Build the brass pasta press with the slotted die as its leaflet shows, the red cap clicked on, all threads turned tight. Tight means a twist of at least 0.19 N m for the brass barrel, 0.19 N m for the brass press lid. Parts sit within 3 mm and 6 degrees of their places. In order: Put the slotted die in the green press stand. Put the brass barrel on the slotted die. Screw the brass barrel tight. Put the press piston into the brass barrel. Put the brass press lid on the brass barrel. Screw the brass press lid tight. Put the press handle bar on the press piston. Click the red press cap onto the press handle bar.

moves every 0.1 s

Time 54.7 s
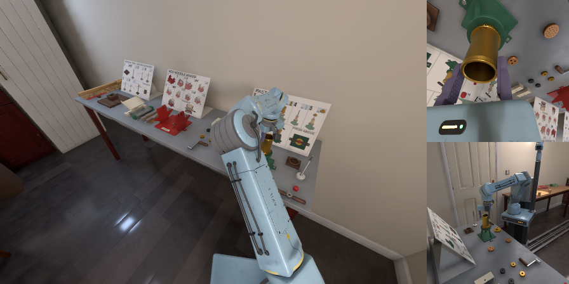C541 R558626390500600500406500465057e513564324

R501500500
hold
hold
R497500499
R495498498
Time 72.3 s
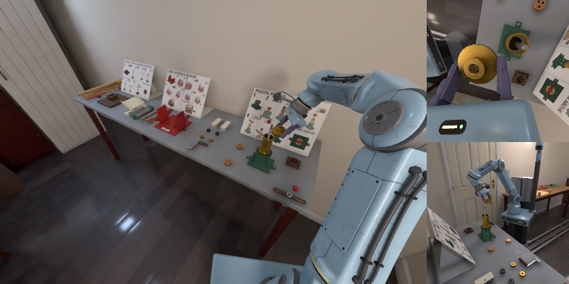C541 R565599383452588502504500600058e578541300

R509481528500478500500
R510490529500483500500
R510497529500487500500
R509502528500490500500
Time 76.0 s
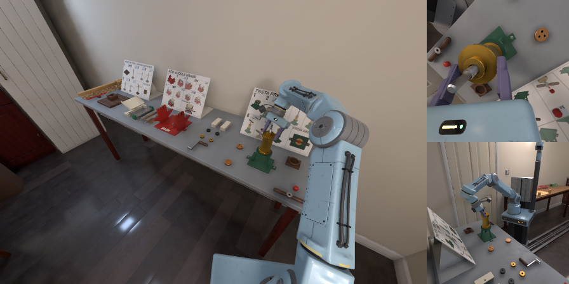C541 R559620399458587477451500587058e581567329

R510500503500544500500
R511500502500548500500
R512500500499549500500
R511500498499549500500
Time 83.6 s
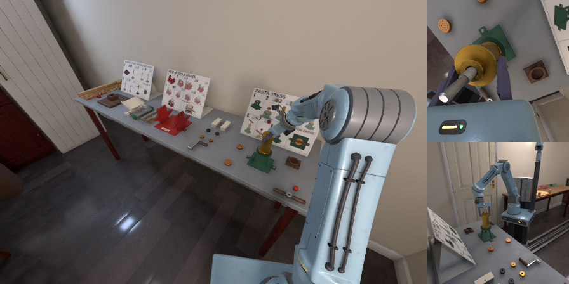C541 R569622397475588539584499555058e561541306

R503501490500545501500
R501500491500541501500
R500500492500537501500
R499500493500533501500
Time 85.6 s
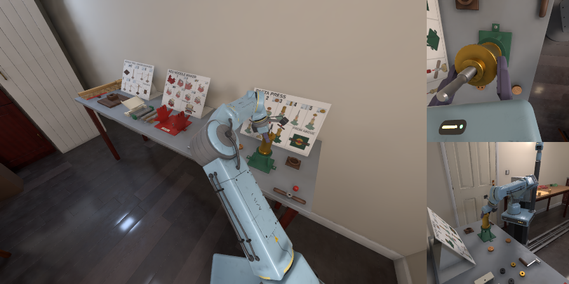C541 R561622385545588486472500404058e500570321

R500500500500501500510
R500500499500501500508
R499500499
R501500498501492500500
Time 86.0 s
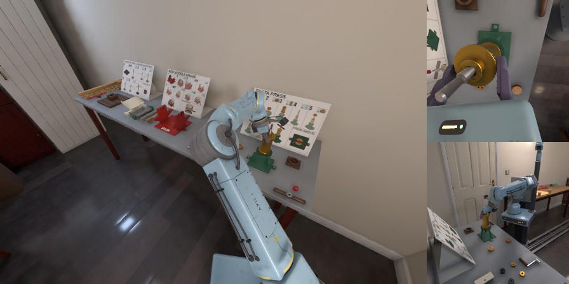C541 R561622385545588487472500404066e500570321

R505500497501480500500
R508499497500471500500
R510500500500465500500e506474478
R511500502500461500500e516466476
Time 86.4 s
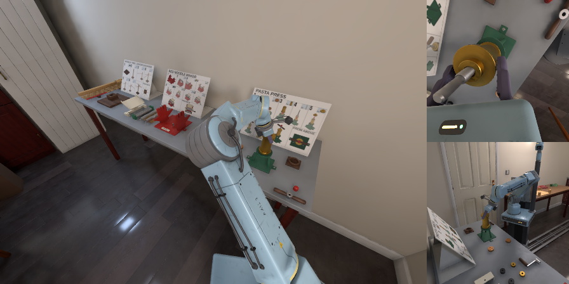C541 R565622385546588508517500402066e500562313

R511499503500460500500e524464477
R510500505500460500500
R510500506500460500500
R508500507500461500500
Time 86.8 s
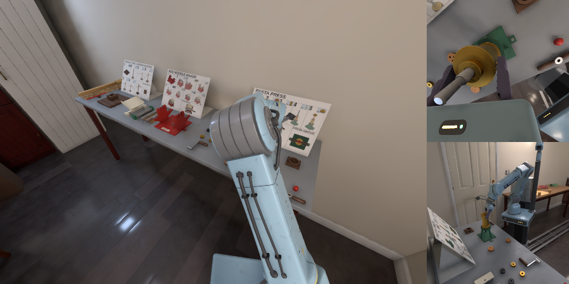C541 R569622387534588532570499428066e513548305

R506500508500463500500
R505500509501464501500
R504499509501466501500
R503498509500467500500
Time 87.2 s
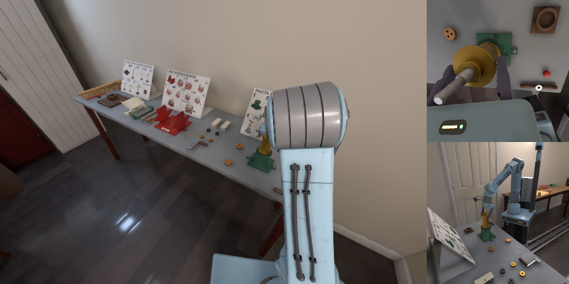C541 R571622391513588545596500473066e534539301

R501499510500466500500
R501499510500465501500
R499500510500463501500
R497501511500460501500
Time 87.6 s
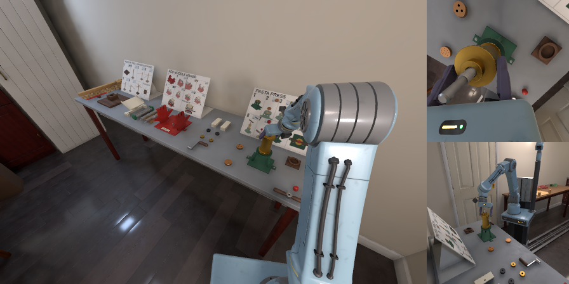C541 R571622395488588545596500527066e550539303

R495501512500453501500
R493500512500448500500
R490501511500447500500
R487501508499447501500
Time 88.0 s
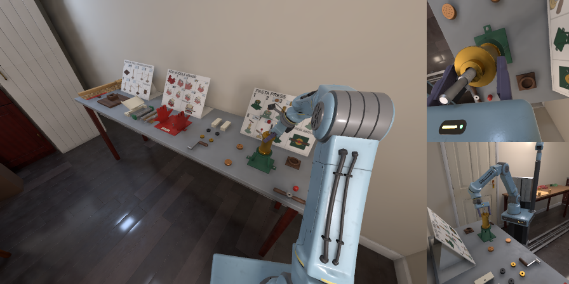C541 R567622400460588525551499586066e563546313

R487501505499448501500
R486501503500447500500
R485502500500447500500
R487502497499451500500e507530526
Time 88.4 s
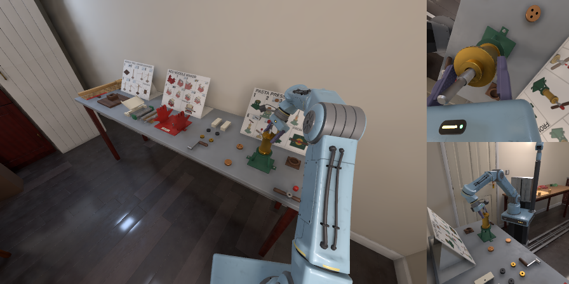C541 R561622400454588489476499597066e569559325

R492501495499462500500
R495500495500474500482
R497500497500488500500
R500500499500502500500
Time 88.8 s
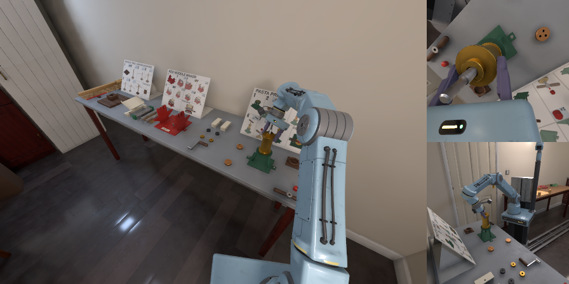C541 R559622398460588475447500585058e570565331

R503500502500515500500
R506500503500528500500
R509500503500539500500
R511501502500546500500
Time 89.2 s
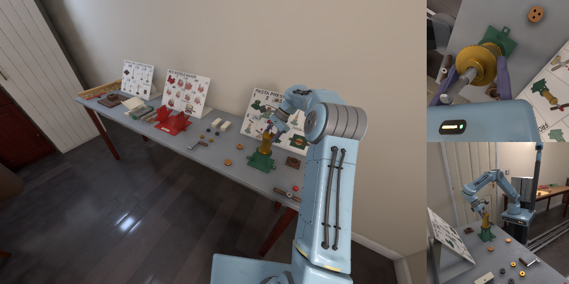C541 R562622400453588496490500600058e570559326

R512500500499548500500
R511500498499548500500
R510500496499548500500
R509500494499548500500
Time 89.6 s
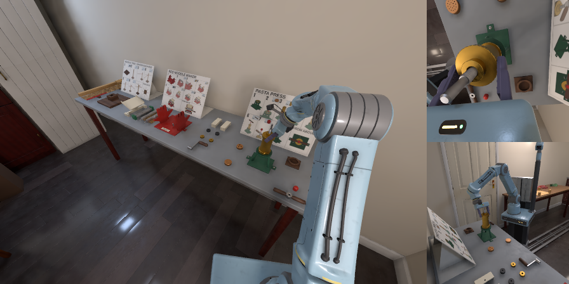C541 R567622399462588528559500581058e565547314

R508500492500548500500
R507501491500547501500
R505501489500547501500
R503501489499545500500
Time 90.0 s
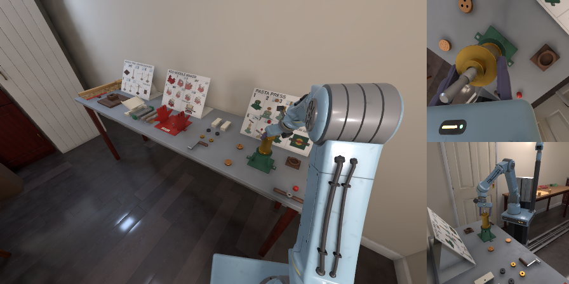C541 R570622395489588546597500524058e553539304

R501501490499540500500
R499501491499535501500
R498501491500534501500
R497501492500534500500
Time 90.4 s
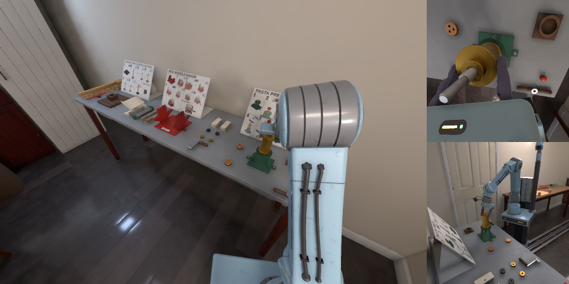C541 R570622391514588545595500470058e538538301

R496501492500534501500
R495501493500534501500
R494501493500536500500
R493501493500538500500e454527513
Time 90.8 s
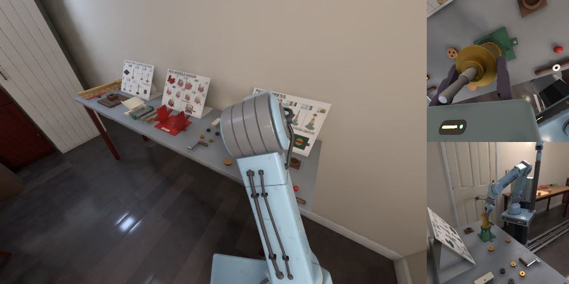C541 R569622387535588532567500426058e518545304

R491500494500540500500e458531517
R490500495500541500500e464534520
R489500496500542500500e471537523
R489500498500542500500e473546529
